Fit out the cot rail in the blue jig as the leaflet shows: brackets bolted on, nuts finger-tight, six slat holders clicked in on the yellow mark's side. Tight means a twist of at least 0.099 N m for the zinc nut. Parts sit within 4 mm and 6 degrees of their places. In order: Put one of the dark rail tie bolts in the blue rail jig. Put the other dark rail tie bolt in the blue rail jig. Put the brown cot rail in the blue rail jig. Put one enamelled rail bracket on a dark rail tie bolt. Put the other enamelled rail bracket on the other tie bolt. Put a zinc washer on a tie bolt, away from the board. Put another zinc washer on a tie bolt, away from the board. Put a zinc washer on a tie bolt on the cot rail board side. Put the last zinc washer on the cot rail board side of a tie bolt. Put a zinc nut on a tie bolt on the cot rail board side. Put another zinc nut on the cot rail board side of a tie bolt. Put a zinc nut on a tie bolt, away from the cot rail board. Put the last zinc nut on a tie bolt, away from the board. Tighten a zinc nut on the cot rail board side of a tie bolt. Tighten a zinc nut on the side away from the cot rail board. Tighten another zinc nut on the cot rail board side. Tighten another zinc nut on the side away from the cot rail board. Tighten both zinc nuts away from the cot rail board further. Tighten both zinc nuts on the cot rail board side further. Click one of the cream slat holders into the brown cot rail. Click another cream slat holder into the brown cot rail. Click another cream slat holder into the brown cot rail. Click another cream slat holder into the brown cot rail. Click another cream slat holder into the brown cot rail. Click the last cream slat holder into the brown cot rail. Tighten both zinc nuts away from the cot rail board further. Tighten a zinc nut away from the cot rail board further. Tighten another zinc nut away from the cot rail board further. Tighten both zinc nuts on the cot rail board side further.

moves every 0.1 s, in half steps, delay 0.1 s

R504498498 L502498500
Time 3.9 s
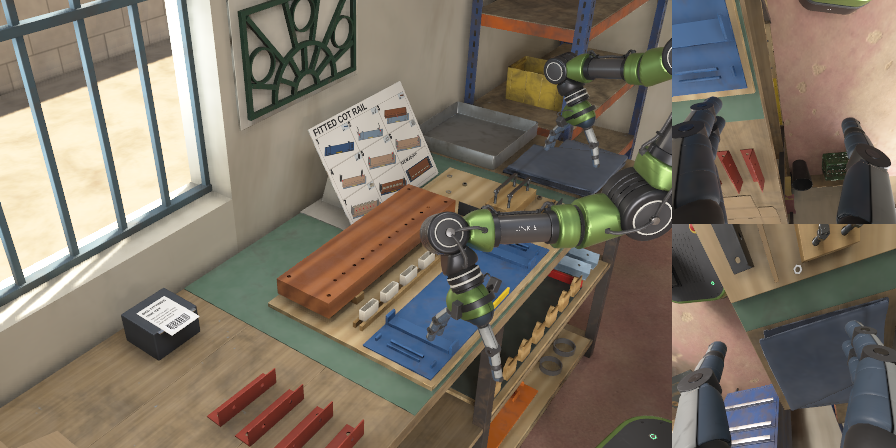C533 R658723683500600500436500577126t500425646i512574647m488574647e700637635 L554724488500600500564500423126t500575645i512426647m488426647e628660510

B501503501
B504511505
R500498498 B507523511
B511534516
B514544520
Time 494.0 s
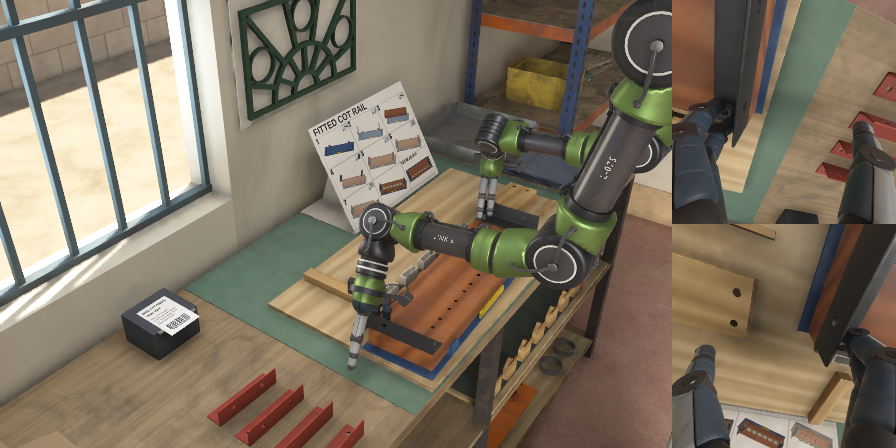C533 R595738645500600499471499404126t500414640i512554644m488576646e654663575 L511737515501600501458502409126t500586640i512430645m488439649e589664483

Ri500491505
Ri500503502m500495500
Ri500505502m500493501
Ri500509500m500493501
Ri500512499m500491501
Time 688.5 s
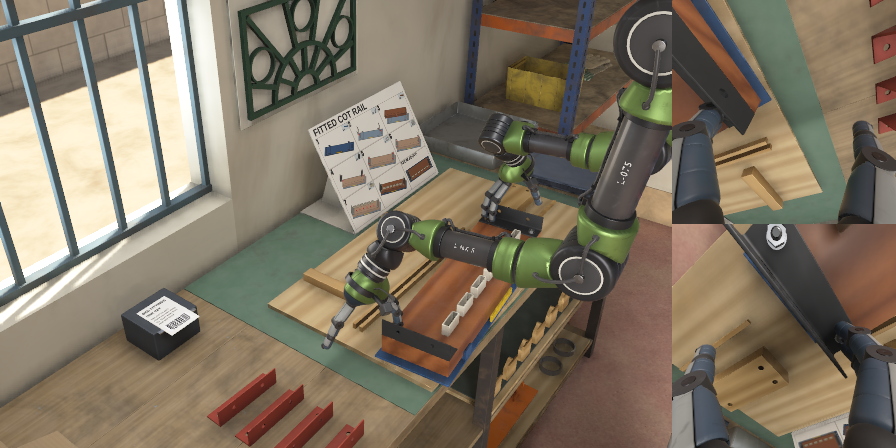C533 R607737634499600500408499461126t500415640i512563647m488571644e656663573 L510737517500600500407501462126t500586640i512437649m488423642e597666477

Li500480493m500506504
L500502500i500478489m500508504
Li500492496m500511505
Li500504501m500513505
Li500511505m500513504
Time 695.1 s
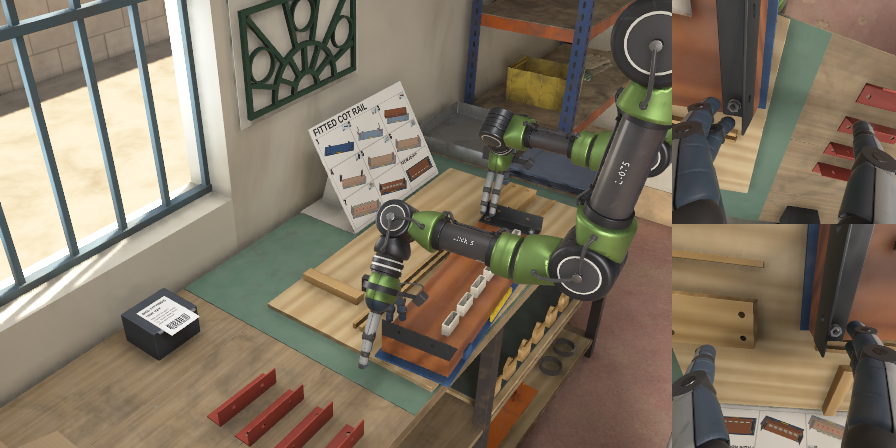C533 R599732642500600500454500411126t500415640i512575646m488576645e658664572 L518732509500600500454500411126t500586640i512424646m488439647e597666477

hold
Lm500503500
hold
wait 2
L508502497500490500500
L513506495500478500500
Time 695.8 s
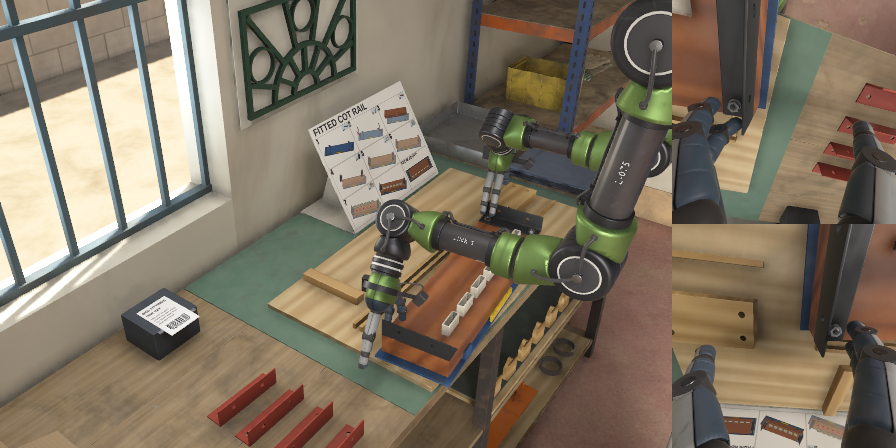C533 R599732642500600500454500411126t500415640i512575646m488576645e658664572 L518732509500600500454500411126t500586640i512424646m488446647e597666477

L519510492500464500500
L523512491500456500500
L525512491500454500500
L521512490500460500500
L515516494500472500500
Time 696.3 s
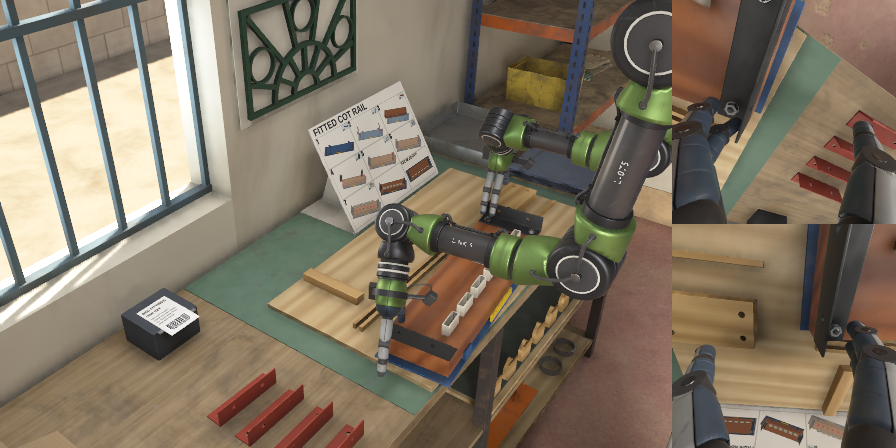C533 R599732642500600500454500411126t500415640i512575646m488576645e658664572 L522735508500600500479500402126t500586640i512424646m488446647e597666478

L509520495500484498500
L504516496m500502499
Lm500504499
L502504498m500505500
Lm500507501
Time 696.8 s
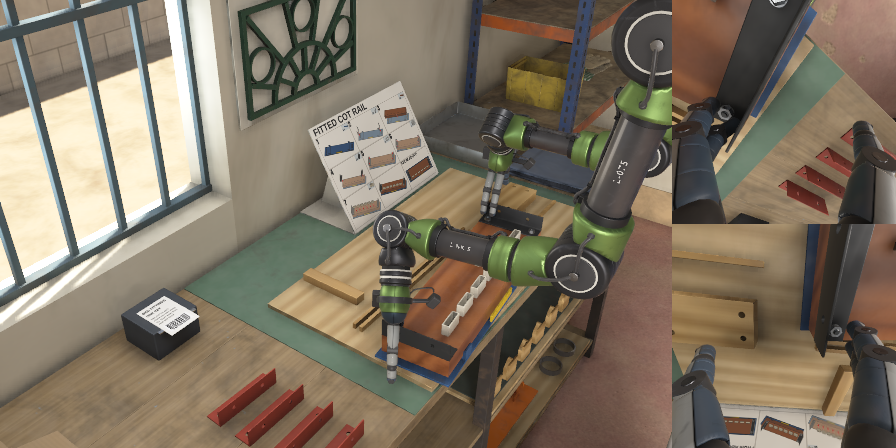C533 R599732642500600500454500411126t500415640i512575646m488576645e658664572 L523737508500600501489501401126t500586640i512424646m488444645e596666478

Lm500509502
Lm500510503
Li500507501m500498503
Li500509501
Li500509502m500495502
Li500511501m500492500
Li500515502m500487498
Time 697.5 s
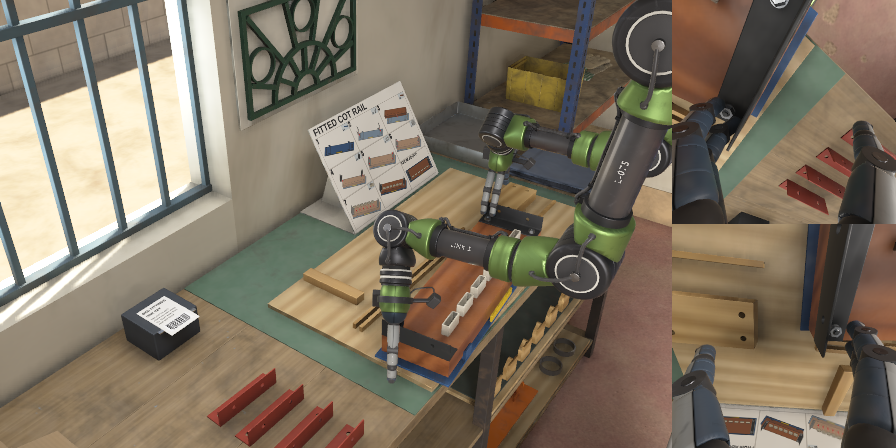C533 R599732642500600500454500411126t500415640i512575646m488576645e657664572 L523737508500600501489501401126t500586640i512429646m488444648e596666478

Li500516503m500482496
Lm500478494
Lm500475492
Lm500475491
Lm500475491
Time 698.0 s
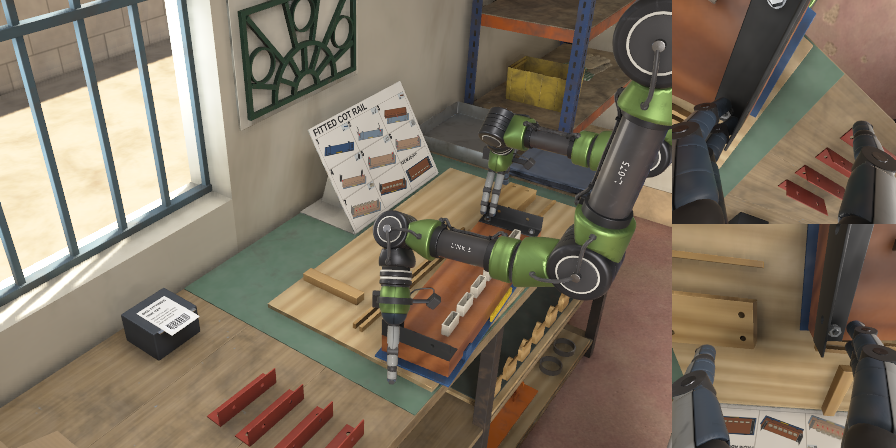C533 R599732642500600500454500411126t500415640i512575646m488576645e657664572 L523737507500600502489502401126t500586640i512435646m488441649e596666478

Lm500475491
Lm500475491
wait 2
L487504509496530502500
L470504513496558502500
L460504520498580502500
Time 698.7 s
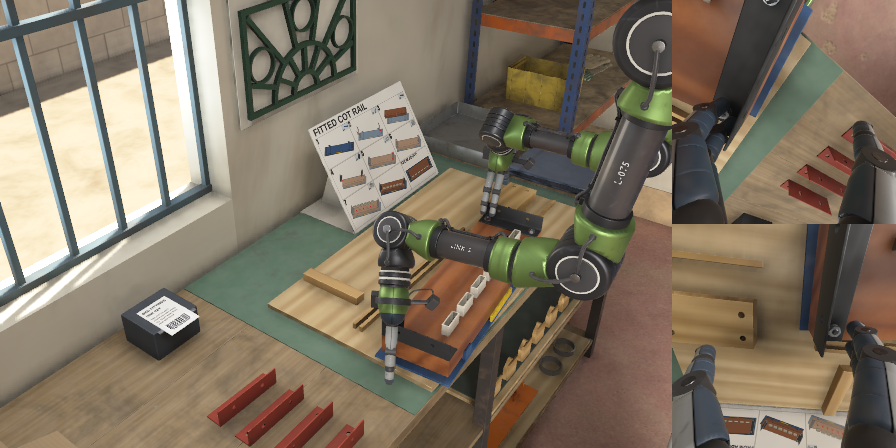C533 R599732642500600500454500411126t500415640i512575646m488576645e657664572 L522737507500600501482501402126t500586640i512434646m488441648e596666478

L459504526498586502500m500489498
L462504532498590502500m500487498
L468504537498590504500m500486497
L471504539498590504500m500481495
R502500500 L478504538498584504500m500476492
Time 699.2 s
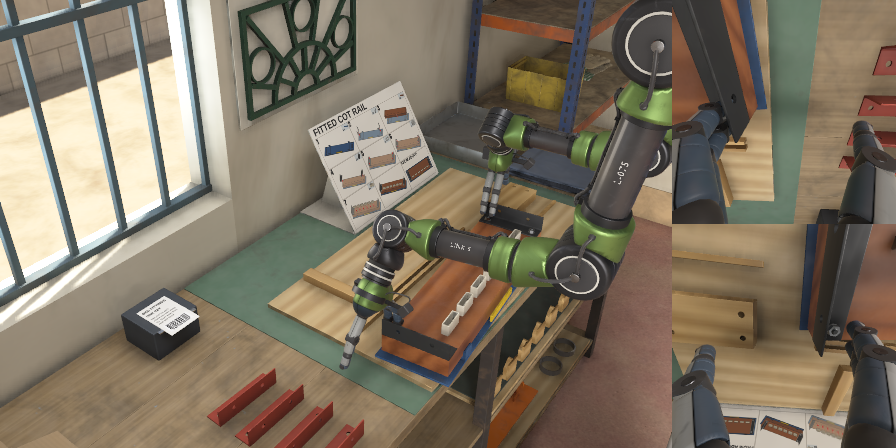C533 R599732642500600500454500411126t500415640i512575646m488576645e657664572 L513737512502600501428502431126t500586640i512439648m488442649e596666478

L486502531498564504500m500475491
L496500520498540504500m500475491
L503498508m500475490
L508498503
L508498501500504502500
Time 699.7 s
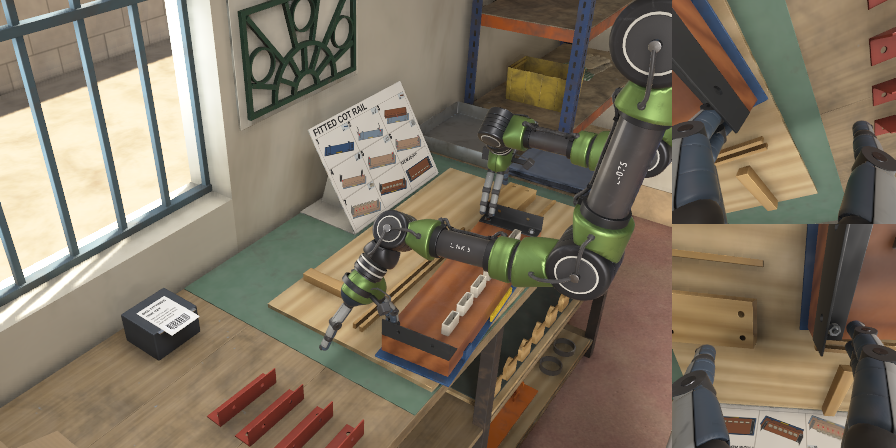C533 R599732642500600500454500411126t500415640i512575646m488576645e658664572 L509737517501600500408501460126t500586640i512440648m488438648e596666478

Lm500475490
hold
hold
Li500496501m500480492
Li500499502m500483492
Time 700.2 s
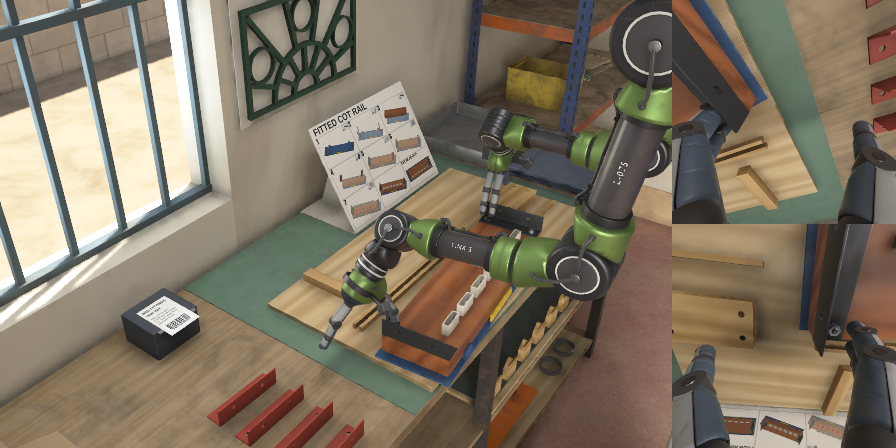C533 R599732642500600500454500411126t500415640i512575646m488576645e658664572 L509737517500600500408500460126t500586640i512440648m488438648e597666477

L510500499i500502503m500485493
Li500500502m500486493
Li500497501m500488495
Li500490499m500503502
Li500482495m500511505
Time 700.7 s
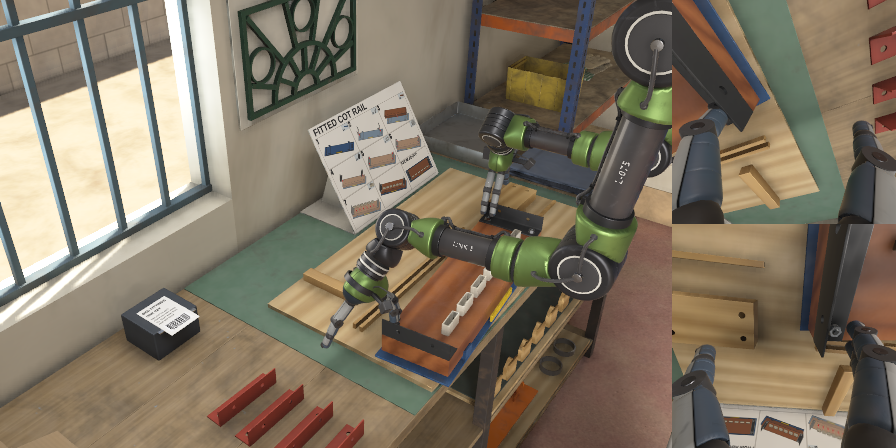C533 R599732642500600500454500411126t500415640i512575646m488576645e658664572 L510736518500600500408500461126t500586640i512443651m488424641e597666477

Li500474491m500512505
Li500474490
Li500475488m500512504
Li500493497m500517505
Li500505503m500518505
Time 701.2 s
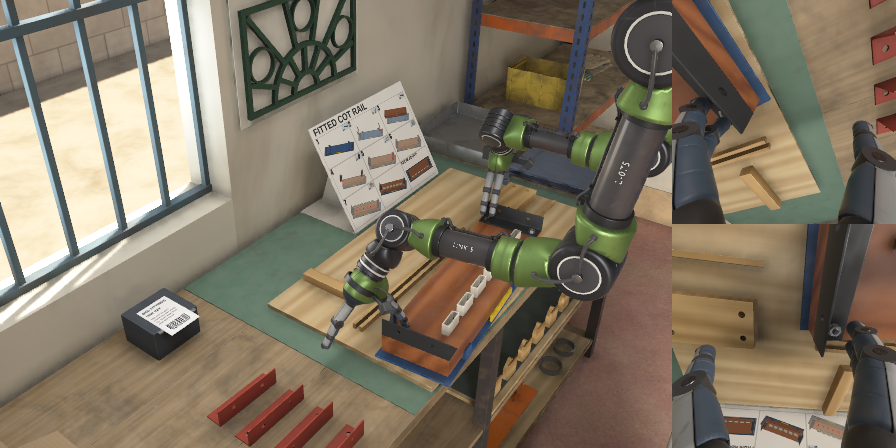C533 R599732642500600500454500411126t500415640i512575646m488576645e658664572 L510737518500600500408501461126t500586640i512413640m488434645e597666477

Li500512506m500520504
Li500511505
Lm500503500
L500500496m500493498
L503494494500496502500i500501501m500482495
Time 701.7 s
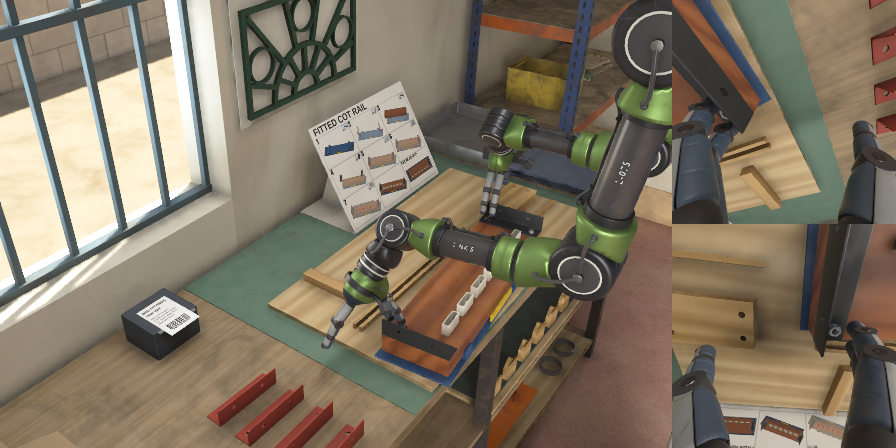C533 R599732642500600500454500411126t500415640i512575646m488576645e658664572 L510737517501600500408501461126t500586640i512424646m488448649e597666477

L505484491500486502500m500479494
L512478483500468500500m500478493
L519476474500448500500m500477492
L526480469500432500500m500492497
L528486467498424500500i500500499m500507503
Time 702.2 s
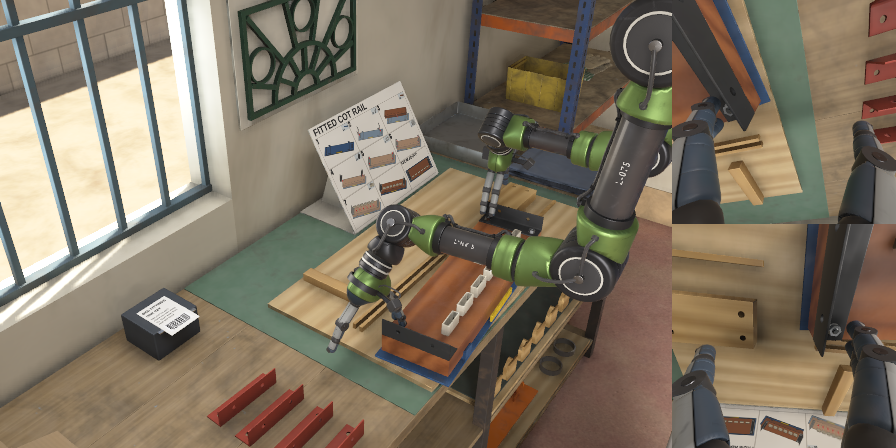C533 R599732642500600500454500411126t500415640i512575646m488576645e658664572 L512733514500600501418500443126t500586640i512424647m488423641e598666477

L532492469498426500500m500514505
L529496475498432500500m500513504
L522498484500454500500m500508502
Lm500504501
hold
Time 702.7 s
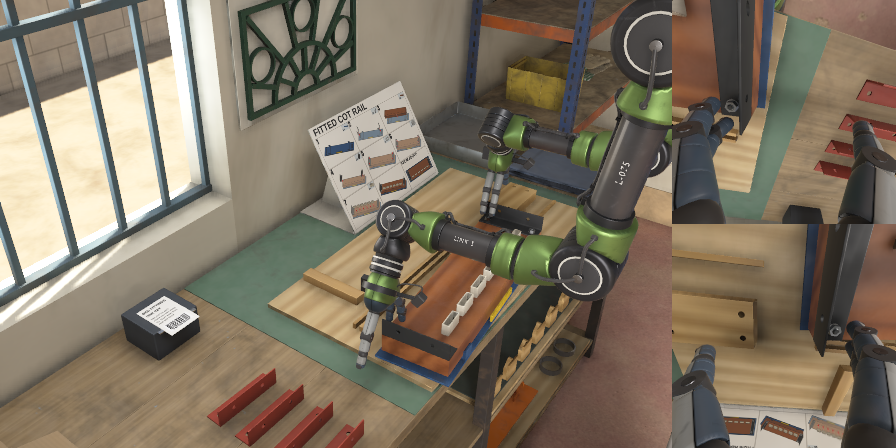C533 R599732642500600500454500411126t500415640i512575646m488576645e657664572 L517732509499600500453500412126t500586640i512424646m488436646e597666477

hold
hold
Lm500508500
hold
hold
hold
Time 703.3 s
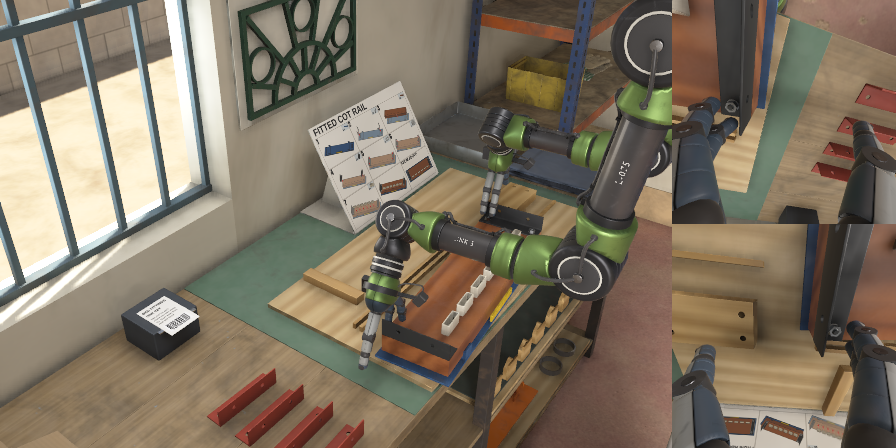C533 R599732642500600500454500411126t500415640i512575646m488576645e658664572 L518732509500600500454500411126t500586640i512424646m488443646e597666477

hold
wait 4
R498468486t500510505i500499500m500498501 L507472509t500490505i500502501m500485501
R499438472500498500500 L514444518500504500500
R522412452500492500500m500498501 L522422517500518500500m500487501
R553406438500486500500 L531416508500536500500t500496502m500492499
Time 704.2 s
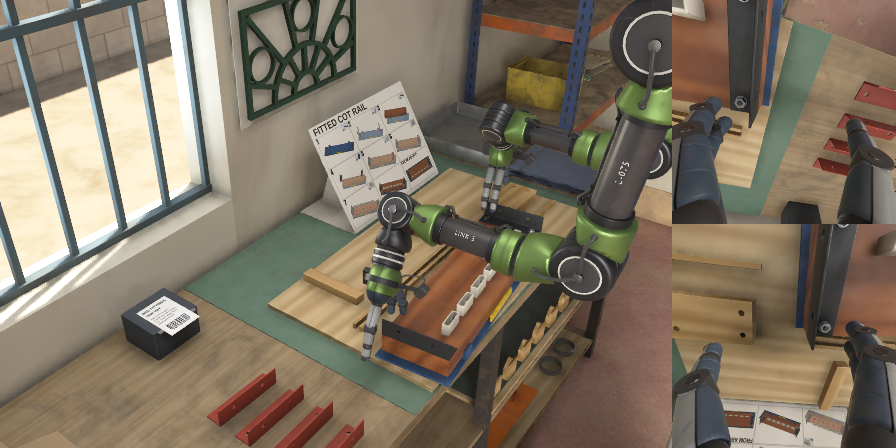C533 R599726640500600501455500411126t500423644i512574647m488575646e658664571 L519727511500600500453500412126t500578644i512426646m488432647e598666477

R581408429498482500500 L535418496500550500500
R590414430498480500500 L537422490500558500500
R581428441500482500500 L533432490500554500500m500499500
R564444453500486498500 L527444491500548500500
R539466472 L521458494500538500500
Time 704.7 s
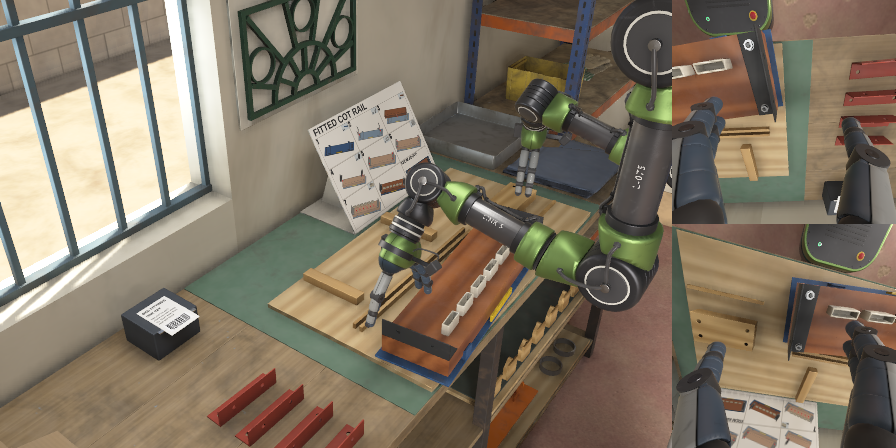C533 R614708626499600501466500406126t500424645i512574647m488574646e674666558 L526711511500600500425500434126t500575645i512426647m488426646e606666471

R518484486498496498500 L515468496498528500500
R506496497 L508480497500516500500
L506490497500508500500
hold
hold
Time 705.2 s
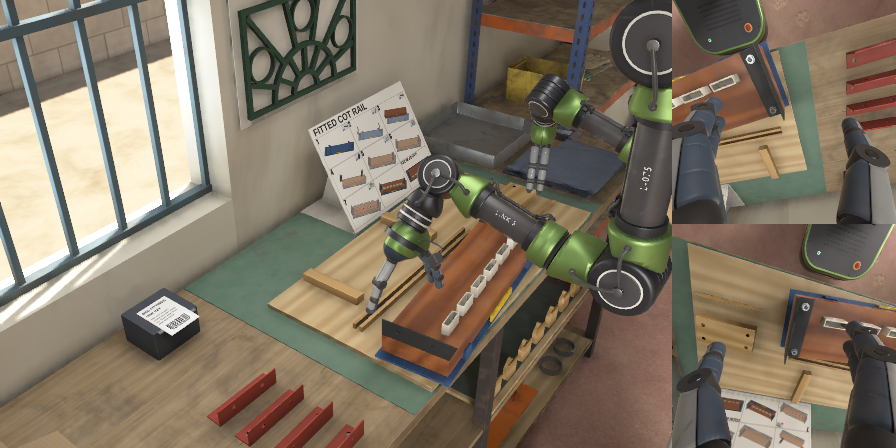C533 R618706624500600500469500405126t500424645i512574647m488574646e679666555 L528706510500600500415500447126t500575645i512426647m488426647e610666468

hold
hold
hold
hold
hold
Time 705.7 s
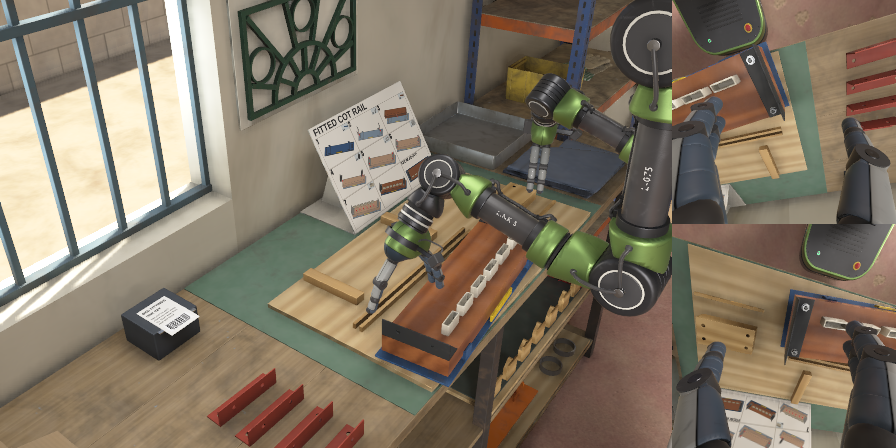C533 R618705624500600500469500405126t500424645i512574647m488574646e679666555 L528705510500600500415500447126t500575645i512426647m488426647e611666468

hold
hold
hold
hold
hold
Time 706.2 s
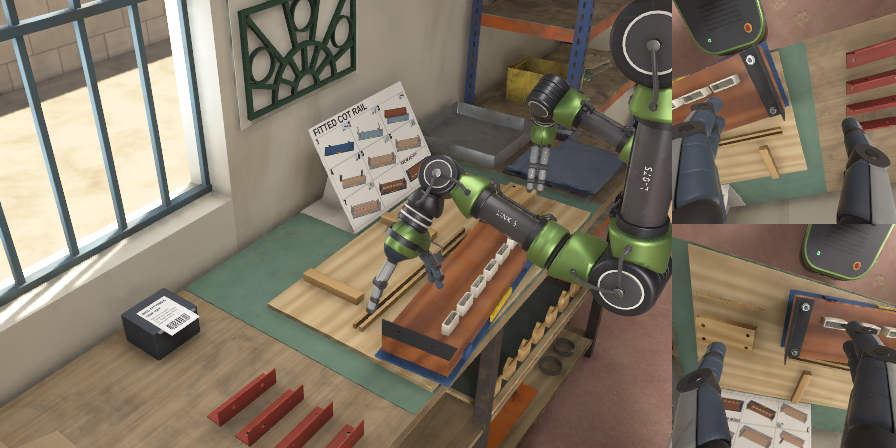C533 R618705624500600500469500405126t500424645i512574647m488574646e679666555 L528705510500600500415500447126t500575645i512426647m488426647e611666468

done
